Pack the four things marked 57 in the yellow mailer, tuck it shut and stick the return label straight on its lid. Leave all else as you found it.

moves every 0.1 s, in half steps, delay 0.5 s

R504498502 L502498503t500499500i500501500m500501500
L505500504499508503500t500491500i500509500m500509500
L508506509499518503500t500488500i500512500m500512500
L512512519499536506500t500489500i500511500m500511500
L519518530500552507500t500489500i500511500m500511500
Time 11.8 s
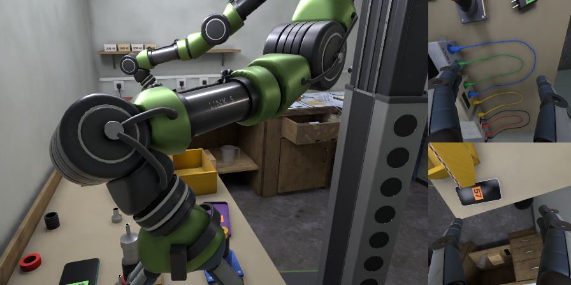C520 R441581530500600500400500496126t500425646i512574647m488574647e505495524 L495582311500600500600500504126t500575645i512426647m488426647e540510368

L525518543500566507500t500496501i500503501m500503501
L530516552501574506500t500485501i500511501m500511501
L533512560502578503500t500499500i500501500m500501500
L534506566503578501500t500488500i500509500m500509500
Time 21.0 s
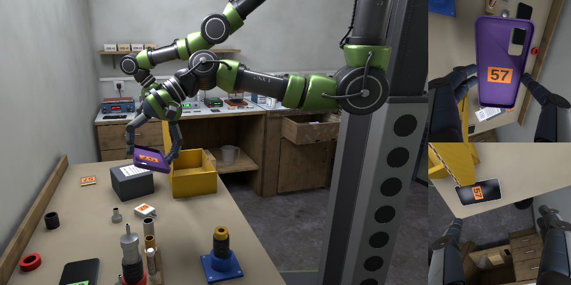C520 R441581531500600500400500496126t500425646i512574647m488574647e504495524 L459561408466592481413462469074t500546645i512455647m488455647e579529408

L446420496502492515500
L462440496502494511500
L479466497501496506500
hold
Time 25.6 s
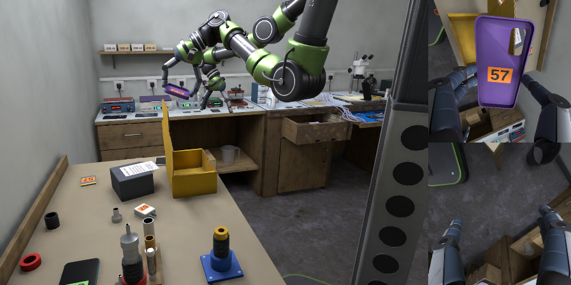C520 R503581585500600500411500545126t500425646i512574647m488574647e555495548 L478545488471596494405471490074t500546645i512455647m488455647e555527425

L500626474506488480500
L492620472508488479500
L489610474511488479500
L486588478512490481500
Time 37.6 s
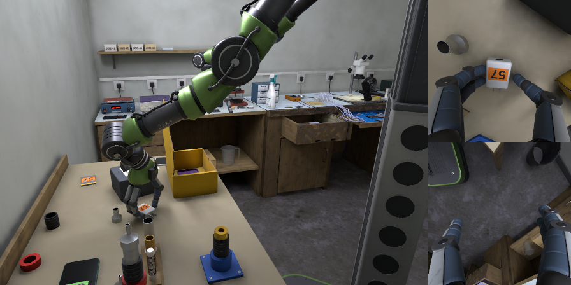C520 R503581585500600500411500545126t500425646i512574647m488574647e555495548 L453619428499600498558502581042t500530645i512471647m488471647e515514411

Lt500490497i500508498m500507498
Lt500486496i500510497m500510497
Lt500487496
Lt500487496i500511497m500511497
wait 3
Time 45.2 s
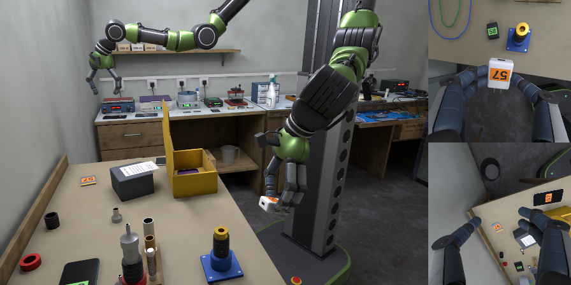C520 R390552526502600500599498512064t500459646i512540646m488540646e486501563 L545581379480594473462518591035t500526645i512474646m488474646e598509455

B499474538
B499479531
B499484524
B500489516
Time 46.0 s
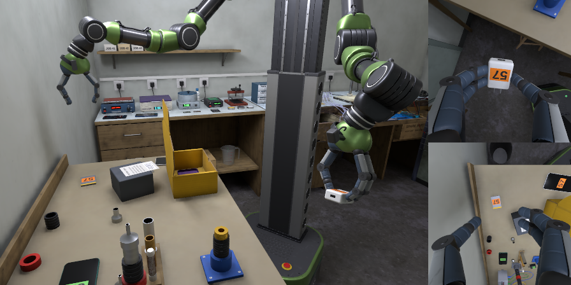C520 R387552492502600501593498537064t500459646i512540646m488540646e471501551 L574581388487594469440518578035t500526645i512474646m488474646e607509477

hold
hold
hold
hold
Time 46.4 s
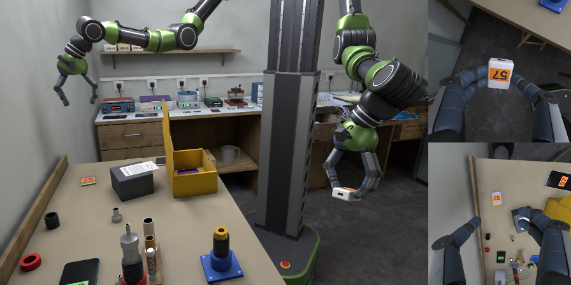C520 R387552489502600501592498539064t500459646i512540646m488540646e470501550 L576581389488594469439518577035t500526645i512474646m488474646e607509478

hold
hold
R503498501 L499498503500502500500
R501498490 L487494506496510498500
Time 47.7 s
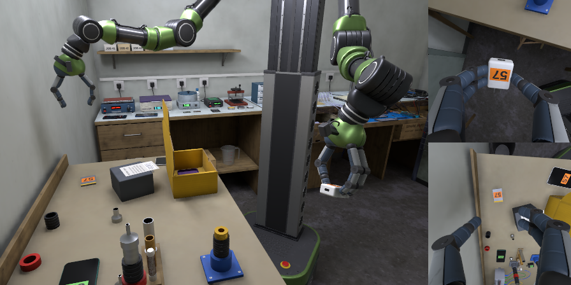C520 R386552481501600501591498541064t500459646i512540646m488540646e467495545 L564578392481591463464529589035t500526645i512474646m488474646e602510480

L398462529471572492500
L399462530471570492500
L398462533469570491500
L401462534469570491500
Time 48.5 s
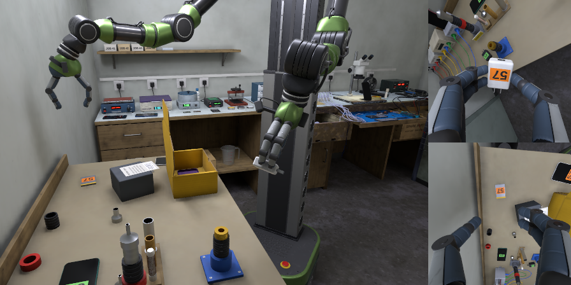C520 R386552478501600501591499541064t500459646i512540646m488540646e467493543 L529568400457581461537556574035t500526645i512474646m488474646e588510486

L474486511
L490492506496510500500
hold
hold
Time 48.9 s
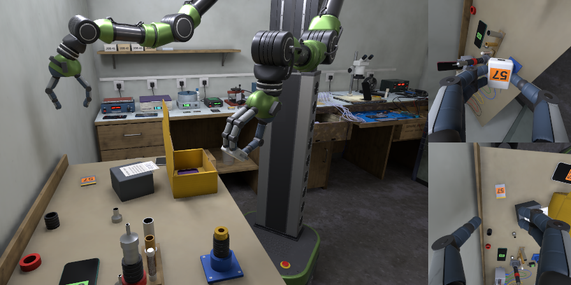C520 R386552478501600501591499541064t500459646i512540646m488540646e467493543 L513561406446577467564563543035t500526645i512474646m488474646e581509488

hold
hold
hold
L504500500
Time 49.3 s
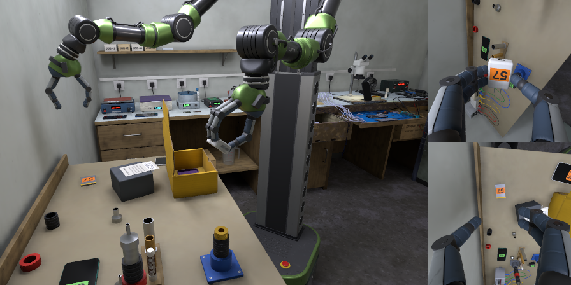C520 R386552478501600501591499541064t500459646i512540646m488540646e467493543 L507559408443576470570564531035t500526645i512474646m488474646e580508488

hold
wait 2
R504498502
R504504502e495498496 L504504502e497500495
R504514502e495508496 L504514502e497512495
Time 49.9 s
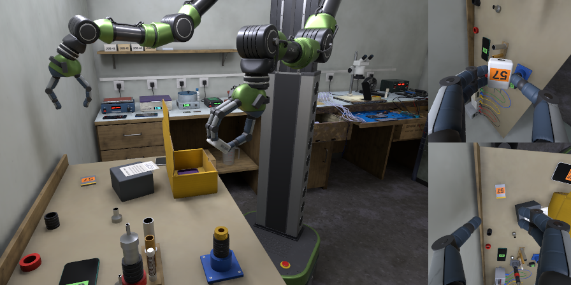C520 R386552478501600501591499541064t500459646i512540646m488540646e467493543 L507559407443576470570565531035t500526645i512474646m488474646e580508488

R504528502e495524496 L504530502e497526495
R504542502e495534496 L503544501e497538495
R503556501e494540494 L503556501e497544495
R503558501e494542494 L503558501e497546495
R503554501e495544496 L503554501e497546495
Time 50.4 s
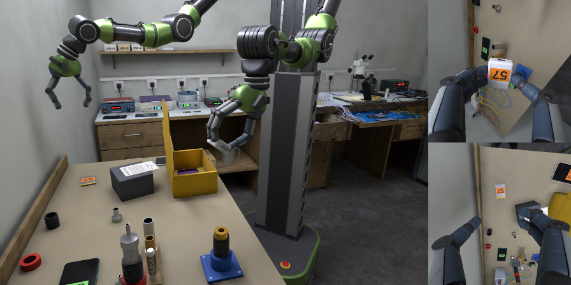C520 R386553478501600501591499541064t500459646i512540646m488540646e467494543 L508560407443576470570565531035t500526645i512474646m488474646e580509488

R502548503e495544496 L504550502e497546495
R502548503e495544496 L504550502e497546495
R504550502e495544496 L504550502e497546495
R504548502e497544495 L504548502e497546495
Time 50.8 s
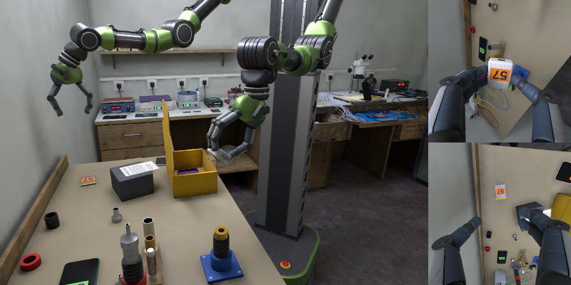C520 R386562478501600501591498541064t500459646i512540646m488540646e466501543 L508569407443576470570565531035t500526645i512474646m488474646e580517488

R503544501e497544495 L501546502e497546495
R504548502e495544496 L501550502e497546495
R504548502e495544496 L501550502e497546495
R504548502e495544496 L503548501e497546495
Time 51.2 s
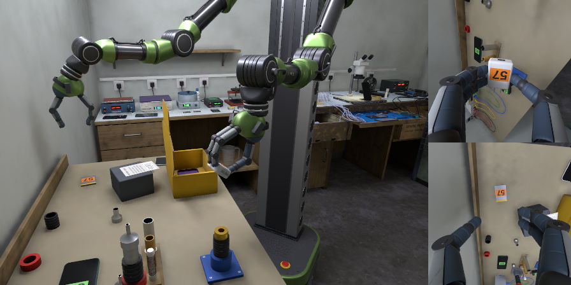C520 R386571479501600501591499541064t500459646i512540646m488540646e466510543 L508578407443576470570565531035t500526645i512474646m488474646e580525488

R504546502e495544496 L503546501e497546495
R503548501e495544496 L504548502e497546495
R503548501e495544496 L504548502e497546495
R503548501e495544496 L504550502e497546495
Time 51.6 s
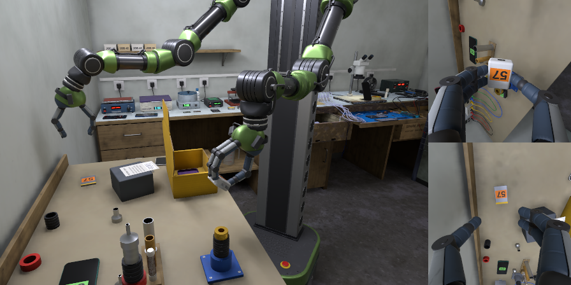C520 R386580478501600501591499541064t500459646i512540646m488540646e466519543 L508587407443576470570565531035t500526645i512474646m488474646e580534488

R504546502e495544496 L503548501e497546495
R504540502e496544498 L503542501e497546495
R504530502e498542497 L503530501e497542495
Lt500488497i500512497
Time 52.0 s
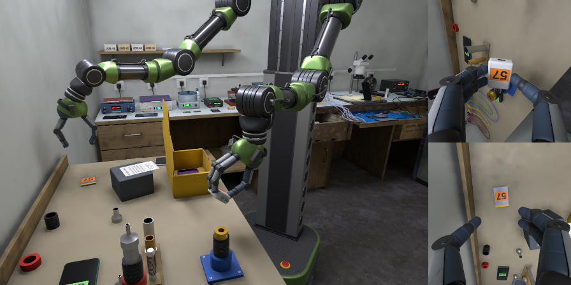C520 R386588478501600501591499541064t500459646i512540646m488540646e466527543 L508595407443576470570565531035t500526645i512474646m488474646e580543488

hold
L501498502
hold
hold
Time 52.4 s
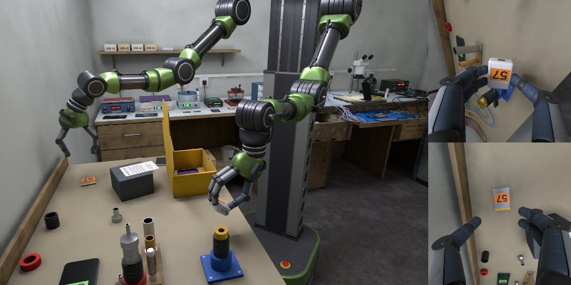C520 R386596478501600501591499541064t500459646i512540646m488540646e467536543 L508603407443576470570565531035t500526645i512474646m488474646e580551488

hold
R502516503
R504534507500498500500
R506560510
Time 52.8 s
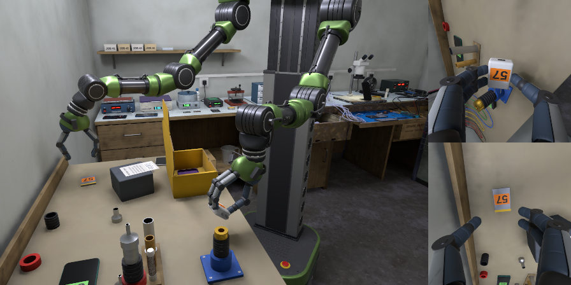C520 R386597478501600501591499541064t500459646i512540646m488540646e467538543 L508604407443576470570565531035t500526645i512474646m488474646e580553488

R508576509
R508582509
R507576507
R504560507
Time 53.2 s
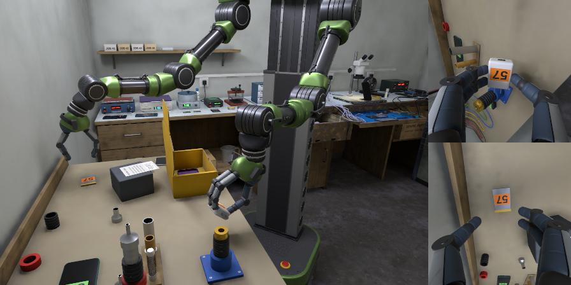C520 R386599479501600501591498541064t500459646i512540646m488540646e466538543 L508604407443576470570565531035t500526645i512474646m488474646e580553488

R505544504500500500500
R502528503
R504520502
R505510504e479458482
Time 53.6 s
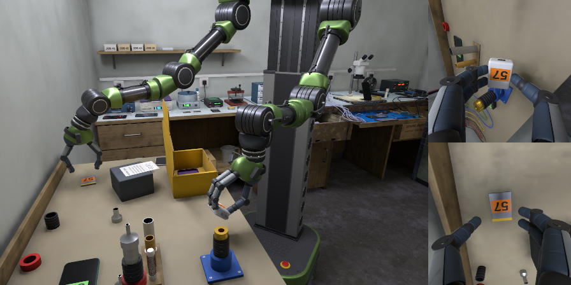C520 R387614480502600501591498542064t500459646i512540646m488540646e466536543 L508604407443576470570565531035t500526645i512474646m488474646e580553488

Re489478490
hold
hold
R508498505
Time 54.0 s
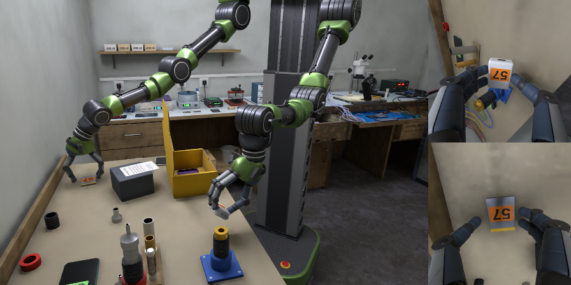C520 R387620480502600501591498542064t500459646i512540646m488540646e462529540 L508604407443576470570565531035t500526645i512474646m488474646e580553488

R508500505e489474490
R509502506e487466487
Re487466487
hold
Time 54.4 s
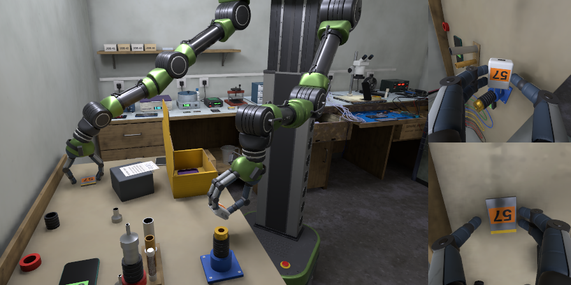C520 R387620480501600501591498542064t500459645i512540646m488540646e461527539 L508604407443576470570565531035t500526645i512474646m488474646e580553488

hold
hold
hold
R509500506t500505500i500495500m500495500e507520507
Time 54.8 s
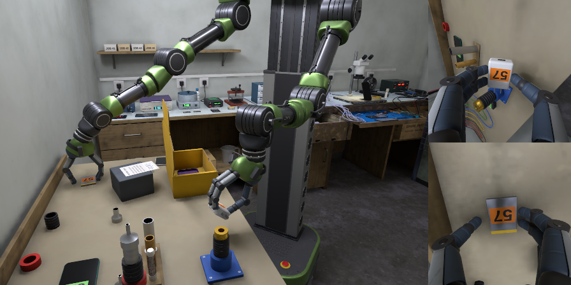C520 R386621480501600501591499542063t500459645i512540646m488540646e459522537 L508604407443576470570565531035t500526645i512474646m488474646e580553488

R509498506e512532511
R509498506i500495500m500495500e512530511
Rt500505500i500495500m500495500
R510496508t500505500i500495500m500495500
Rt500505500i500495500m500495500
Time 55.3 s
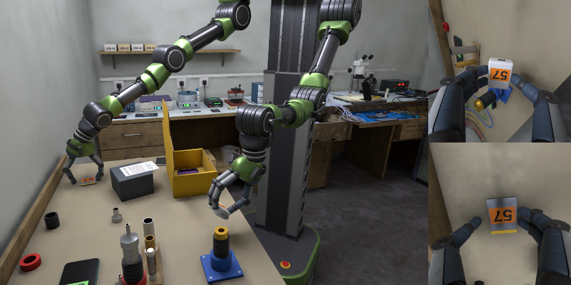C520 R386621480501600501591499542062t500460645i512539646m488539646e458521537 L508604407443576470570565531035t500526645i512474646m488474646e580553488

R509496506t500505500i500495500m500495500e506514506
R509496506t500505500i500495500m500495500e506516506
Rt500505500i500495500m500495500e505512504
Rt500505499i500497499m500497499
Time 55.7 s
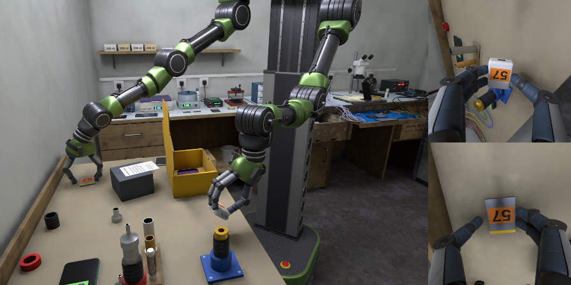C520 R386621479501600501591499542052t500464645i512533646m488533646e460525538 L508604407443576470570565531035t500526645i512474646m488474646e580553488

Rt500505499i500497499m500497499
Rt500507499i500496499m500496499
Rt500506499
hold
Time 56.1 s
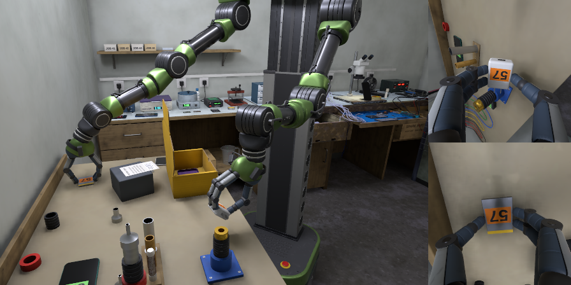C520 R386620480501600501591499542045t500467645i512529647m488529647e461528539 L508604407443576470570565531035t500526645i512474646m488474646e580553488

hold
R505482504 L497482499494506499500
R505466504 L489462497487516499500
R508446502i500496499m500496499 L477430493477528498500
R510432496499500498500t500504500i500496500m500496500 L469408491470536498500
R523420481498500497500t500505500i500495500m500495500 L463390490463542497500
R534422467499502494500t500502501i500497501m500497501 L466390491463542497500
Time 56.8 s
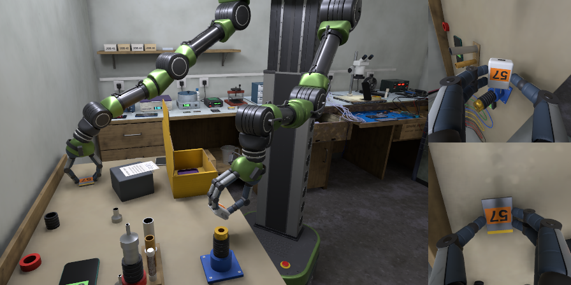C520 R387620480502600501591498542041t500469645i512528646m488528646e461528539 L508604407443576470570565530035t500526645i512474646m488474646e580553488

R531446471t500502501i500497501m500497501 L477424493475530497500
R518472484t500503501i500497501m500497501
R505490497t500504500i500496500m500496500
Rt500505500i500495500m500495500
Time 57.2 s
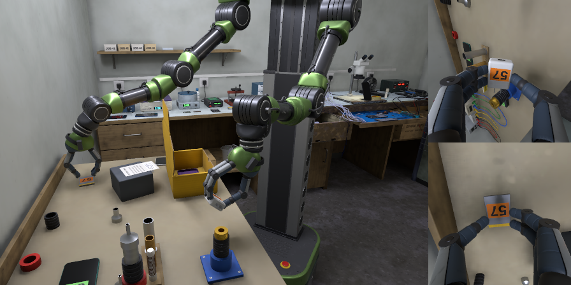C520 R387612479502600501591498542031t500475644i512523646m488523646e466537543 L503593406439573470574566511035t500526645i512474646m488474646e578552488

Rt500505500i500495500m500495500
Rt500504500i500495500m500495500
Rt500505500i500495500m500495500
Rt500505500i500495500m500495500
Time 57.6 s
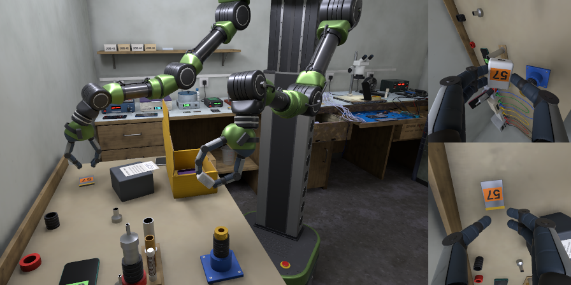C520 R391604475504600500591496541024t500478645i512519647m488519647e468537541 L499581405435570470575565489035t500526645i512474646m488474646e576551488

R504498502t500505500i500495500m500495500
Rt500505500i500495500m500495500 L503498501
Rt500505500i500495500m500495500
Rt500500501i500499501m500499501
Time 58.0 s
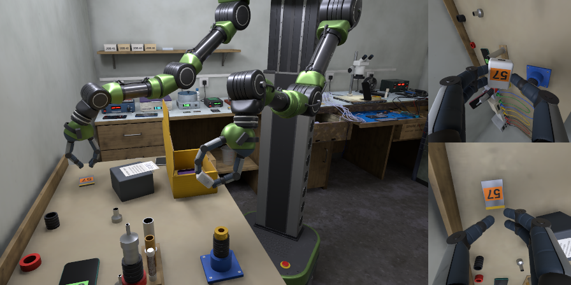C520 R391604475505600500591496541013t500484645i512514647m488514647e468537541 L499581405435570470575565489035t500526645i512474646m488474646e576551488

Rt500483505i500517505m500517505
Rt500462506i500537506m500537506
Rt500451503i500554501m500554501
Rt500457497
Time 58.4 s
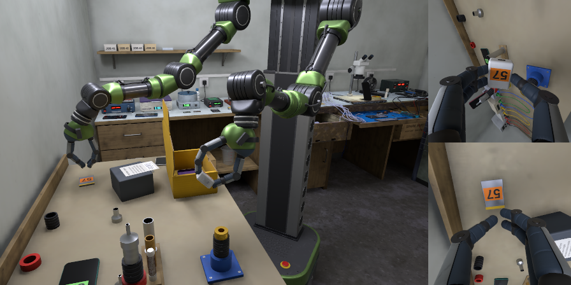C520 R391604475505600500591496541000t500490645i512507647m488507647e468537541 L499581405435570470575565489035t500526645i512474646m488474646e576551488

Rt500472494i500526496m500526496
Rt500482495i500518495m500518495
Ri500512496m500512496
hold
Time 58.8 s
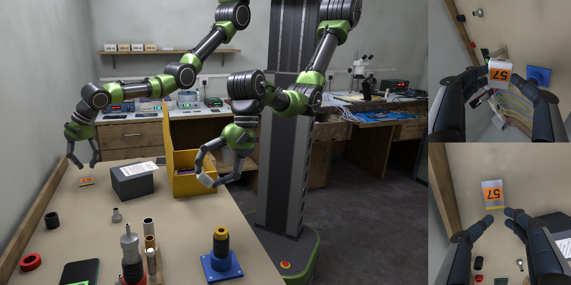C520 R391604475505600500591496541049t500465652i512531653m488531653e468537541 L499581405435570470575565489035t500526645i512474646m488474646e577551488

R504496502t500499499
Re498502497 L503496501e497502495
R504494502e498512497 Le496510493
Re498524497 Le493518493
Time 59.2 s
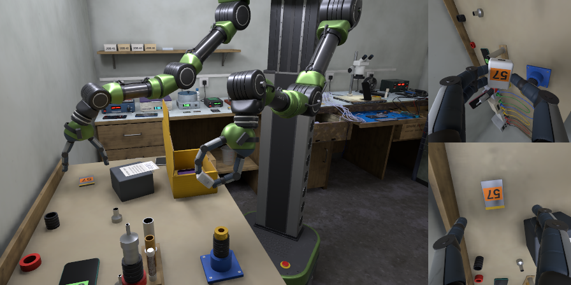C520 R391604475505600500591496541125t500427647i512569649m488569649e468537541 L499581405435570470575565489035t500526645i512474646m488474646e577551488

Re498532497 Le492524491
Re498538497 Le491530489
Re498542497 Le490532488
Re497542495 Le489534486
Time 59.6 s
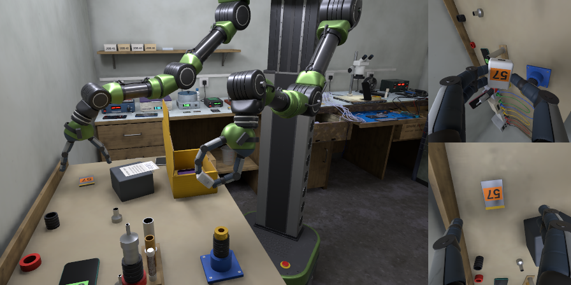C520 R391604475505600500591496541126t500425645i512574647m488574647e468539542 L499581405435570470575565489035t500526645i512474646m488474646e576552488

Re497542495 Le489534486
Re494538494 Le489532486
R503498501e494534494 Le490528488
Re494526494 Le491524489
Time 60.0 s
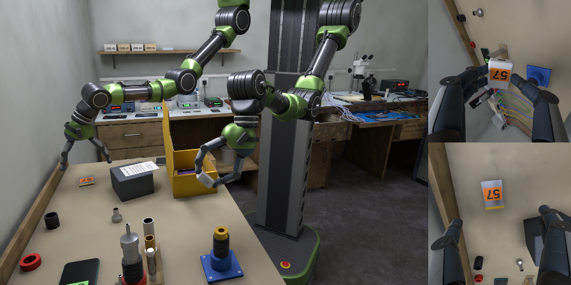C520 R391604475505600500591496541126t500425645i512574647m488574647e468546542 L499581405435570470575565489035t500526645i512474646m488474646e575557486

Re494520494 L502500503e492518491
Le494512494
hold
L503498501
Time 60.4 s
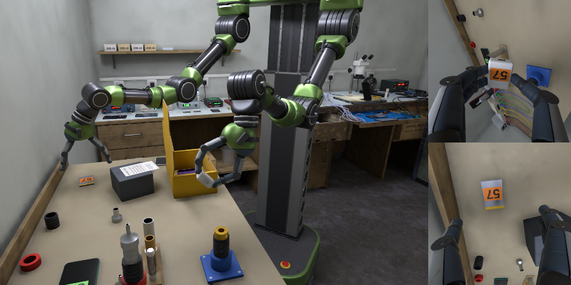C520 R391604475505600500591496541126t500425645i512574647m488574647e468554542 L499581405435570470575565489035t500526645i512474646m488474646e574563485

hold
hold
hold
R496508505t500505500i500495500m500495500
